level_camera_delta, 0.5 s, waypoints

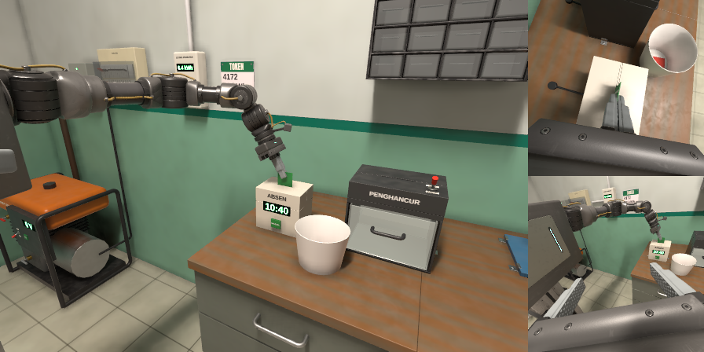R -293 81 238, -3 26 96, 99 -10 6, 110. L 65 327 905, 45 86 -25, -49 0 -87, 0. Camera 516, 0 35 94, 100 0 0

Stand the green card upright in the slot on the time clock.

R501500500 L501516501501500501500
